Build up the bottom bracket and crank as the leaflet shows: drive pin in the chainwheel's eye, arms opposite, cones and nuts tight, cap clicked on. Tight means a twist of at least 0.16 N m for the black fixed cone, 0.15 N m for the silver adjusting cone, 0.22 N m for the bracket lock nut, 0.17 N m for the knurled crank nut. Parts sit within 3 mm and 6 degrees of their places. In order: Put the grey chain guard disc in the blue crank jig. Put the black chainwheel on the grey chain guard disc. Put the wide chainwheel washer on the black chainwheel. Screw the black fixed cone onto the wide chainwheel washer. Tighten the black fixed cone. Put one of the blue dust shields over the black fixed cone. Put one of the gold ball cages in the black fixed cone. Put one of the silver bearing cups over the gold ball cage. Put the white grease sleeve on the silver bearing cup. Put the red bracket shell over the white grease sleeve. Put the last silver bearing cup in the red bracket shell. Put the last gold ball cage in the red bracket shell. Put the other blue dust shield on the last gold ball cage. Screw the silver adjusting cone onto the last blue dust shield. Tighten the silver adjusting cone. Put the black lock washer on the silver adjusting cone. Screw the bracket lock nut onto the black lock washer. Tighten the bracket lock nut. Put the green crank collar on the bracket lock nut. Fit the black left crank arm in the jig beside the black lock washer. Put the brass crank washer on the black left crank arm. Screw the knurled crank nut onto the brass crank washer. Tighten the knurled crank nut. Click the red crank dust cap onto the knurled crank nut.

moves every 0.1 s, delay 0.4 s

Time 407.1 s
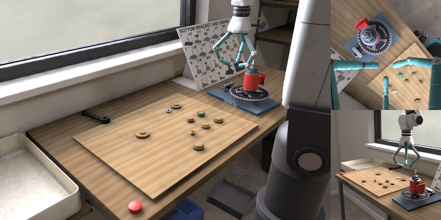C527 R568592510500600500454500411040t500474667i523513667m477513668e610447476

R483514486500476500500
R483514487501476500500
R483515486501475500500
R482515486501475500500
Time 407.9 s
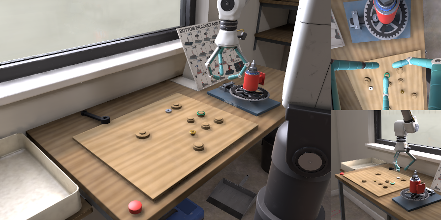C527 R556603502500600500509500400040t500474667i523513667m477513668e607459482

R477517480500476500500
R476519478500476500500
R475522477500478500500
R476526477500482500500
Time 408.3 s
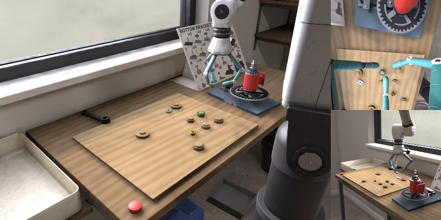C527 R550608498500600500536500407040t500474667i523513667m477513668e606467485

R482528483
R489526488501495501500
R495518494501498501500
hold
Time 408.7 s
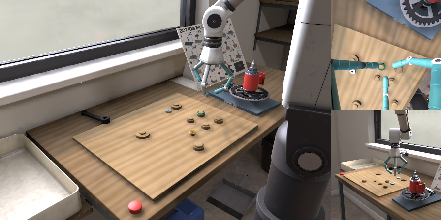C527 R543614492500600500558499418040t500474667i523513667m477513668e606480488

hold
hold
hold
hold
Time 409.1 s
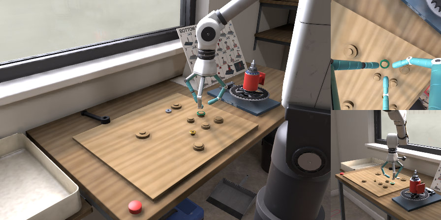C527 R537624487500600500568500426040t500474667i523513667m477513668e606494488

hold
hold
R501498498
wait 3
R499506499
R498512500
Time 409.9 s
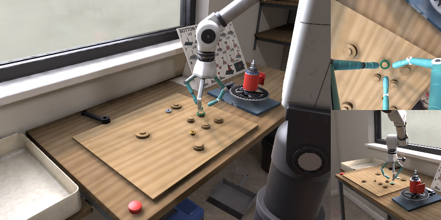C527 R537624487500600500568500427040t500474667i523513667m477513668e606495488

R498516500
R499516500
R500515500
R500513499
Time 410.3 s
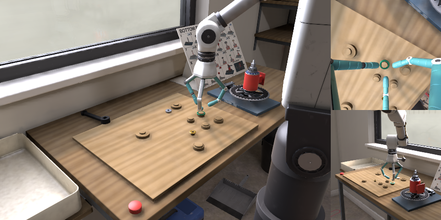C527 R537625487500600500568500426040t500474667i523513667m477513668e606495488

R500509499
hold
hold
R500499498
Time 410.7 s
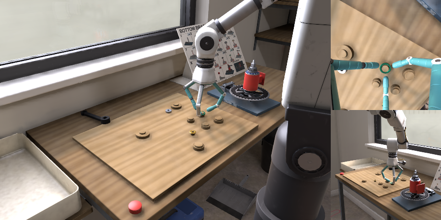C527 R536631488500600500568500426040t500474667i523513667m477513668e606501488

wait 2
Rt500505500i496498500m504497500
hold
Rt500505500i496498500m504497500
Rt500505500i496498500m505498500
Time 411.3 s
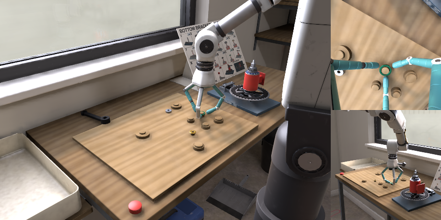C527 R536633488500600500568500426040t500474667i523513667m477513668e606504487

Rt500505500i496498500m505498500
Rt500501499i498499499m502499499
Rt500503497i495497497m505497496
Rt500505496i493496496m507496495
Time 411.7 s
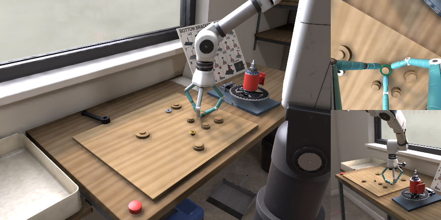C527 R536633488500600500568500426030t500479667i519511667m481510668e606504487

Rm506496496
hold
hold
R501496498t500502499
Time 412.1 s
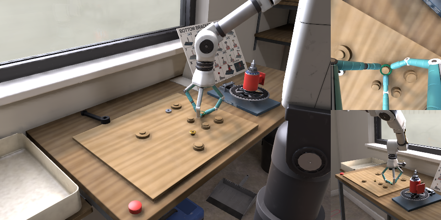C527 R536633488500600500568500426027t500480667i518510667m483510667e606504487

R500492499t500502500
R500485499
R501477499
R503467501
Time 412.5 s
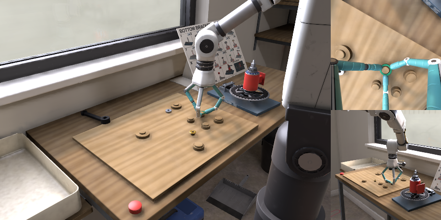C527 R536633488500600500568500426025t500483665i517510667m483509666e606504487

R506458503t500504498i496498498m505498499
R512449508
R517443511
R521438514
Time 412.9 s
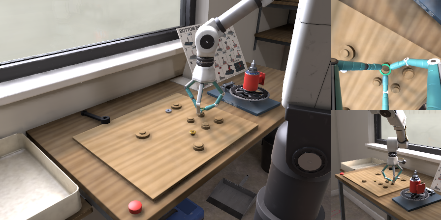C527 R536628488500600500568500426024t500482666i517509666m484508666e606500488

R523437516e504425483
R526438519e511432477
R531443522e518444474
R539455527
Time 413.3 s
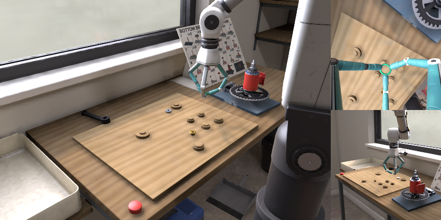C527 R540612491500600500568500427024t500482666i517509666m484509666e606481488

R547469532
R553484536
R556493538
R558498539t500504497m504497498
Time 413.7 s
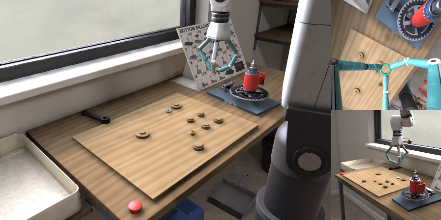C527 R549592498500600500568500427024t500482666i517509666m484509666e608456481

R557500538
R555501536
R551501533
R542501527
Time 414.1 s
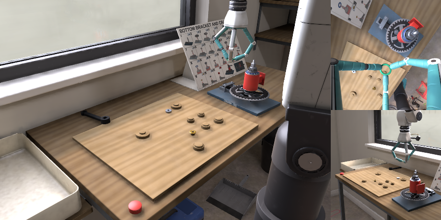C527 R566587509500600500568500426024t500482666i517509666m484509666e616449474

R531500520501500499500
R517500511
hold
hold
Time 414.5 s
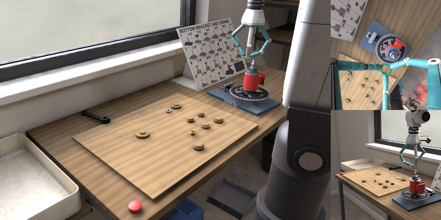C527 R584587521499600499568500426024t500483665i517509666m483509666e623450471

hold
R500498499
hold
R500502497502500502500
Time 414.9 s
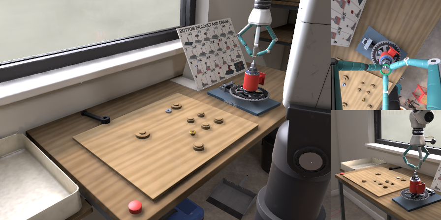C527 R590588526500600500568500426024t500483665i517509666m483509666e626452470

R500508494505500504500
R500516492508500507500
R500522493510500508500
R500524496509500507500
R499522498506500505500
R499516498503504503500
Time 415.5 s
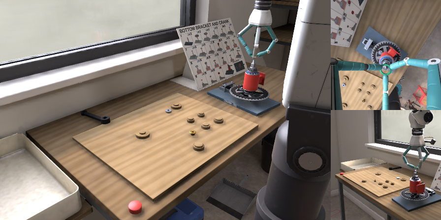C527 R590588526499600501568501426024t500483665i517509666m483509666e626452469

R499509498501511501500
R499504498501518500500t500505497i496498499m503496499
R499501499500522500500
R499501499500524500500
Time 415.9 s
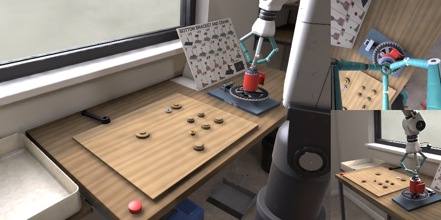C527 R590596525491599511567515427024t500483665i517509666m483509666e630455468

R499501499500524500500
R499501499500524500500
R499501499500524500500e483499509
R498501499500520500500
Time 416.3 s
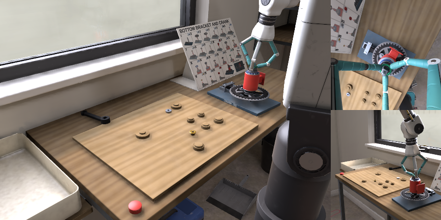C527 R590599525492599514554516418024t500483665i517509667m483508666e626454470

R499501499500513500500
hold
Ri495498498m502498501
hold
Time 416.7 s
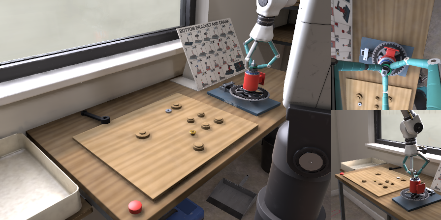C527 R590599525496599515530516406024t500483665i517509667m484508665e620451473

hold
R499499499
hold
hold
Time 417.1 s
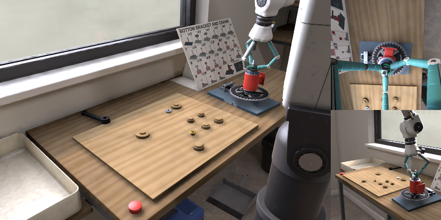C527 R590599525497599515519516403024t500483665i518509667m484508665e618450474

hold
R499499499
hold
hold
hold
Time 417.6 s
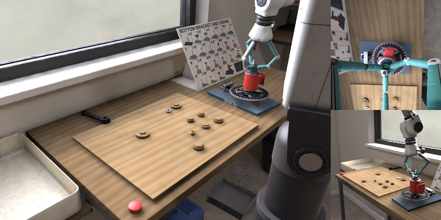C527 R590599525497599515519516403024t500483665i517509667m484508666e618450474

hold
Rt500502499i497498499m501499501
Rt500500501i499500500m501500500
Rt500499500i501501500m499500500
Rt500498500i502501500m498501500
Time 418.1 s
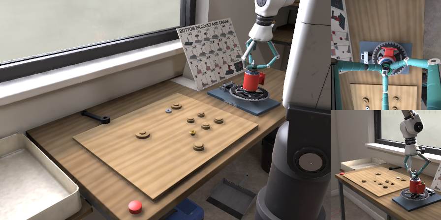C527 R590599525497599515519516403024t500483665i517509667m483508666e618450474

Rt500498499i502501499m497501500
Rt500497500i502501500m497502501
Rt500496501i503502500m496503501
Rt500496502
Rt500496502
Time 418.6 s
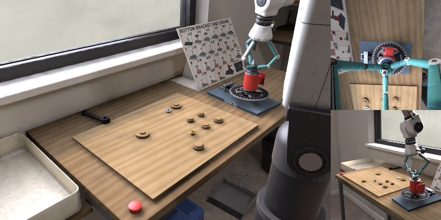C527 R590599525497599515519516403027t500481665i519510668m483509666e618450474

Ri501501500
R500497499498500499500
R500496500494500499500
R499493501490500498500m500501501
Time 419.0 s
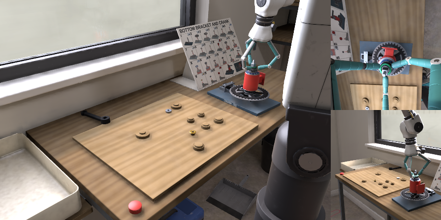C527 R590599525498599515519516403036t500477666i522512667m478512667e617450474

R499492502487500498500
R499489502489500498500
R499487500493500499500
R499487499
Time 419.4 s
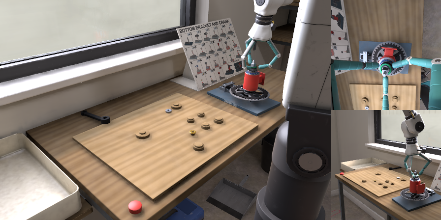C527 R590599525498599512519512403039t500474667i523513667m478512667e618450474

hold
hold
hold
hold
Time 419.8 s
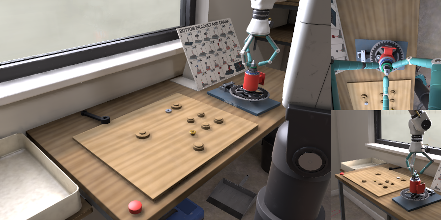C527 R590596525500600501519501402039t500474667i523513667m478513668e619453474

hold
R504504497
R508510495
R508514495
R505514496
R502509497
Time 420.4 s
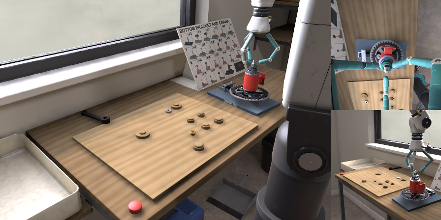C527 R590594525500600500519500402039t500474667i523513667m478513668e619452474

R501504498
hold
hold
hold
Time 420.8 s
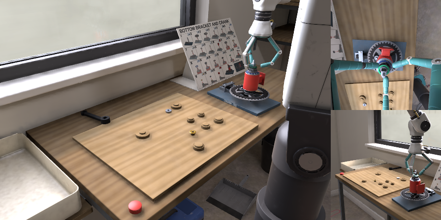C527 R592598524500600500519500402039t500474667i523513667m478513668e620454474

hold
hold
R499498499
hold
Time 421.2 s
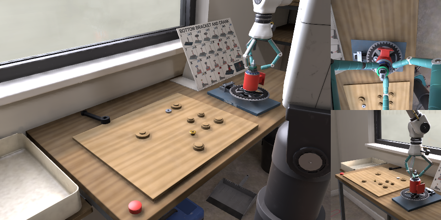C527 R592600524500600500519500402039t500474667i523513667m478513668e619455475

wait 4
R499499498
hold
R499499497
hold
hold
R500498497
hold
hold
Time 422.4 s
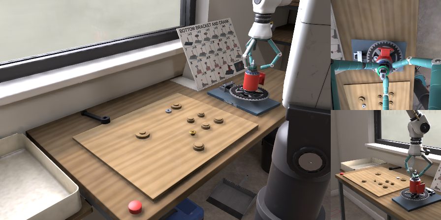C527 R592600524500600500519500402039t500474667i523513667m478513668e619455475

R500499498
hold
hold
R498494500
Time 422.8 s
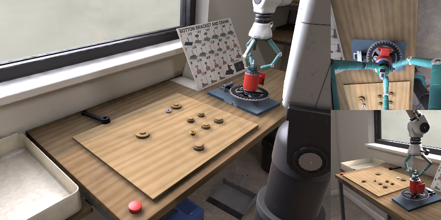C527 R592599523500600500519500402039t500474667i523513667m478513668e619454475

R496488502
R495483503
R494483502
R495488501
R497493500
hold
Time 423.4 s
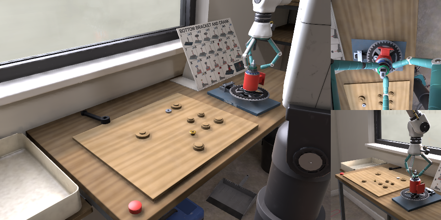C527 R592599523500600500519500402039t500474667i523513667m478513668e619454474

hold
hold
R500491498
R500482498
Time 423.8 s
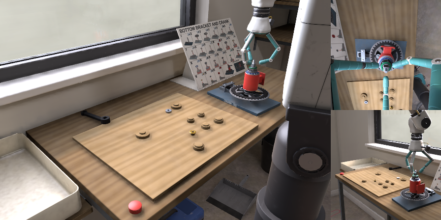C527 R590594524500600500519500402039t500474667i523513667m478513668e619451474

R500471499
R500466498
R500467499
R499473498
R500483498
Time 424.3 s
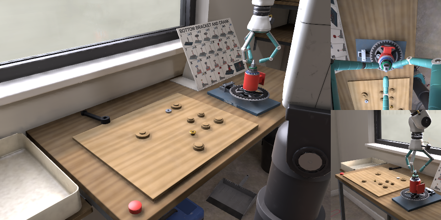C527 R590592525500600500519500402039t500474667i523513667m478513668e619450473

R500491499
hold
hold
hold
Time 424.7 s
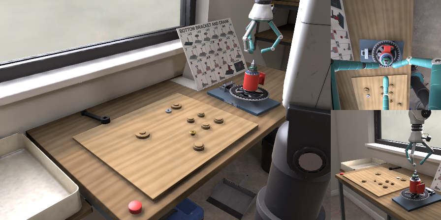C527 R590582524500600500519500402039t500474667i523513667m478513668e620444468

hold
R497499499 B500500499
R493499499500499500500 B499500496
R487499500500498500500 B499499492
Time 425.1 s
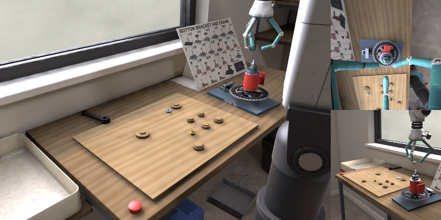C527 R590580525500600500519500402039t500474667i523513667m478513668e620442468

R481498500500497500500 B498498489
R475499501500497500500 B498498485
R469499502500496500500 B497498482
R465499501500495500500 B496498480
R462498501500495500500 B496497479
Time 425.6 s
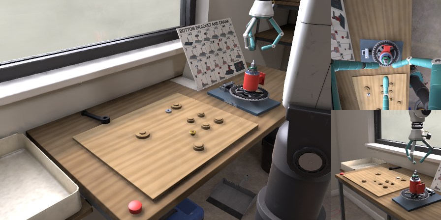C527 R591580524500600500519500402039t500474667i523513667m478513668e621443468

R461498501500494500500 B496497478
R461498502500495500500 B497498478
R463499501500495501500 B497498480
R466499500500495501500 B497498482
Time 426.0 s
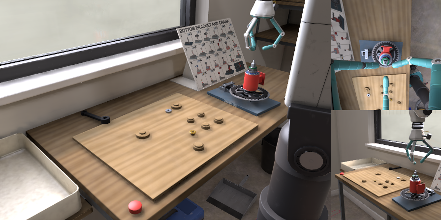C527 R592580525500600500518500402039t500474667i523513667m478513668e624444468

R471498500 B497498485
R478499501500497500500 B498499489
R484498500 B499499493
R490499499
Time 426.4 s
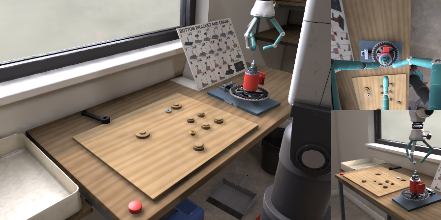C527 R592580525500600500518499402039t500474667i523513667m478513668e629446469

hold
hold
hold
hold
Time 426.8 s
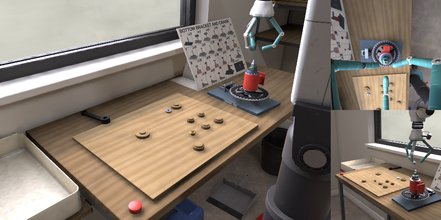C527 R591580525500600499519500402039t500474667i523513667m478513668e631448470

Re508512502
Re516519501
Re521524500
Re522527500
Re521528500
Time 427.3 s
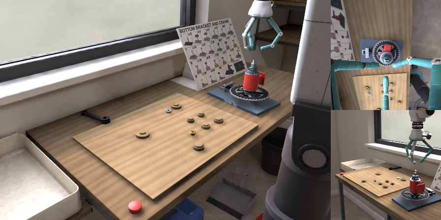C527 R590580525500600499519499402039t500474667i523513667m478513668e631448470

R500499498e520529500
Re518529500
Re516528500
Re514527500
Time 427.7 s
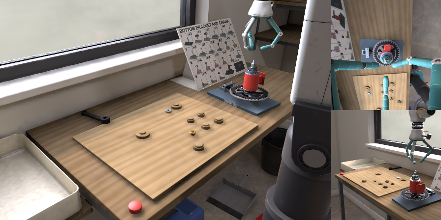C527 R590580525500600500519500402039t500474667i523513667m478513668e636453469

Re513527500
Re512528500
Re510526500
Re509526500
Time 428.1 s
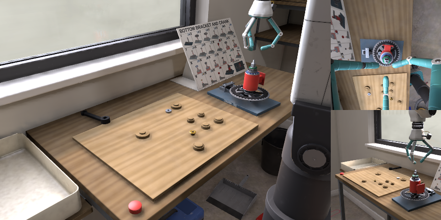C527 R590580525500600500519500402039t500474667i523513667m478513668e643461468

Re507522500
Re507524500
Re506523500
Re505522500
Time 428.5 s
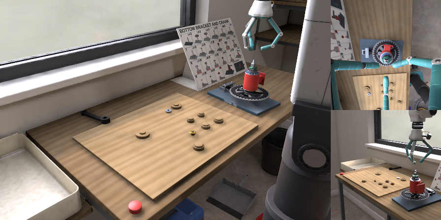C527 R590580525500600500519500402039t500474667i523513667m478513668e647468467

Re504520500
hold
R499498498
hold
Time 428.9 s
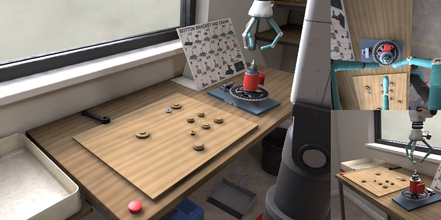C527 R590580525500600500519500402039t500474667i523513667m478513668e650475466

hold
hold
R490499495t500498500i501501500m498501500
R478500491500501499500t500497500i502501500
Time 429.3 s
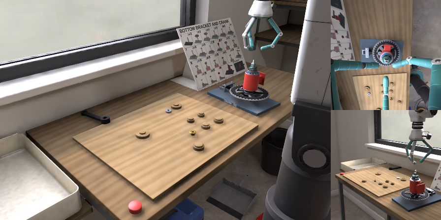C527 R590580525500600500519500402039t500474667i523513667m478513668e652480466

R461502484t500498500
R448504479500502499500
R439507476500503499500
R436510475500504499500
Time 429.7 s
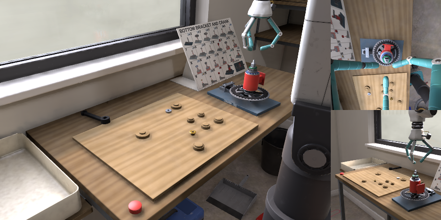C527 R588580524500600500519500402041t500473667i523513667m477514668e652480466

R435514475500504499500
R436517475500505499500
R435517474499505499500
R436517474499505499500
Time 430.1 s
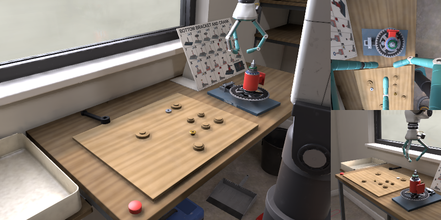C527 R572582518501600500516499401044t500472667i525514667m476514668e645483472

R436517474500505499500
R436517475500505499500e446525517
R436517474500506499500
R435516475500506499500
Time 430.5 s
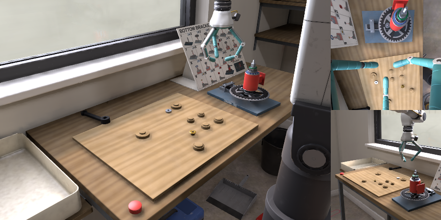C527 R550588511503600499511498401044t500472667i525514667m476514668e631492481

R435516474500506499500
R436516474500506499500
R436516474500506499500
R436516475500505500500
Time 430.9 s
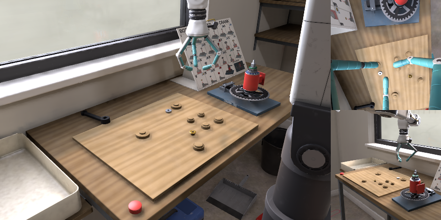C527 R529594503504600498504498400044t500472667i525514667m476514668e614501487

R436516475500505500500
R436517474500505500500
R436517474500505499500
R437517474500505499500
